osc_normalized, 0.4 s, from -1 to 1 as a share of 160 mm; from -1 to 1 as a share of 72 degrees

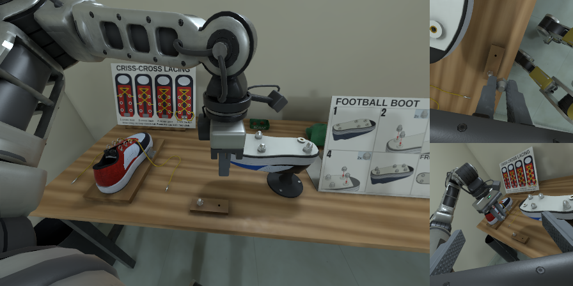R 299 -191 340, 28 95 -16, 88 -32 -37, 110. L 319 104 200, 0 -1 -100, -92 -40 0, 16. Base. Camera 119 35 428, 72 32 -62, 41 -91 0

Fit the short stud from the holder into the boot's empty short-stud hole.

[0.000, 0.000, 0.000, 0.000, 0.000, 0.000, -1.00, 0.431, -0.018, 0.142, 0.002, 0.002, 0.213, 1.00, 0.000, 0.000, 0.000]
